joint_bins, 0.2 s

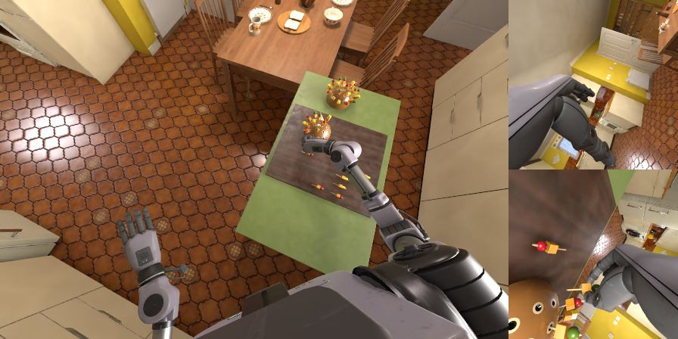R joints -10 35 102 62 -41 -125, 499 -403 101, 86 -21 -46, 4 94 -35, 3, tips 15 34 124, 21 58 125, 5 45 62, -12 43 56, -28 40 51. L joints -49 23 130 -83 -24 71, 331 315 261, 68 42 -61, -73 29 -62, 96, tips 15 12 123, 26 -105 124, 5 -106 125, -16 -106 122, -40 -102 103. Torso joints 636. Base. Camera 209 -18 840, 29 -11 -95, -35 -94 0

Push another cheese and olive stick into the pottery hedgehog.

129 135 122 141 123 92 0 130 128 128 128 128 128 128 128 128 128 128 128 128 128 128 128 128 128 128 128 128 255 128 128 128 128 128 128 128 128 128 128 128 128 128 128 128 128 128 128 128
